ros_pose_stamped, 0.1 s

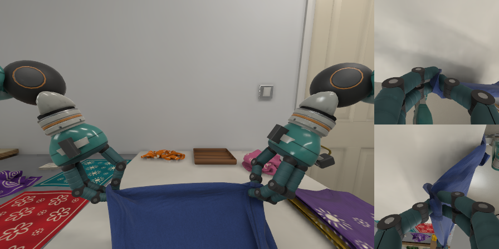R 457 -143 933, 10 48 -87, -99 1 -10, 0, tips 0 -7 143, 12 8 145, -12 10 146. L 460 159 928, 11 -40 -91, 32 -85 42, 0, tips 0 5 142, 12 -5 144, -12 -6 145. Base. Head 0 8. Camera 201 0 1104, 99 0 -14, 0 -100 0
right_pose: {position: {x: 0.4567, y: -0.1433, z: 0.9335}, orientation: {x: -0.689, y: 0.679, z: 0.139, w: 0.213}}
right_gripper: {position: 0.0000}
right_thumb: {thumb_x: 0.0000, thumb_y: -0.0074, thumb_z: 0.1429}
right_index: {index_x: 0.0115, index_y: 0.0084, index_z: 0.1446}
right_middle: {middle_x: -0.0115, middle_y: 0.0103, middle_z: 0.1457}
left_pose: {position: {x: 0.4603, y: 0.1588, z: 0.9284}, orientation: {x: 0.962, y: 0.173, z: 0.022, w: 0.212}}
left_gripper: {position: 0.0000}
left_thumb: {thumb_x: 0.0000, thumb_y: 0.0053, thumb_z: 0.1420}
left_index: {index_x: 0.0115, index_y: -0.0051, index_z: 0.1445}
left_middle: {middle_x: -0.0115, middle_y: -0.0058, middle_z: 0.1447}
base: {forward: 0.0000, left: 0.0000, turn_left: 0.000}
head: {pan: 0.001, tilt: 0.138}

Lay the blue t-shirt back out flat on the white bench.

right_pose: {position: {x: 0.4872, y: -0.1447, z: 0.9143}, orientation: {x: -0.691, y: 0.680, z: 0.118, w: 0.217}}
right_thumb: {thumb_x: 0.0000, thumb_y: 0.0141, thumb_z: 0.1300}
right_index: {index_x: 0.0115, index_y: -0.0088, index_z: 0.1361}
right_middle: {middle_x: -0.0115, middle_y: -0.0081, middle_z: 0.1368}
left_pose: {position: {x: 0.4895, y: 0.1613, z: 0.9090}, orientation: {x: 0.962, y: 0.168, z: 0.040, w: 0.211}}
left_thumb: {thumb_x: 0.0000, thumb_y: -0.0136, thumb_z: 0.1309}
left_index: {index_x: 0.0115, index_y: 0.0105, index_z: 0.1363}
left_middle: {middle_x: -0.0115, middle_y: 0.0112, middle_z: 0.1356}
base: {forward: 0.0000, left: -0.0002, turn_left: 0.000}
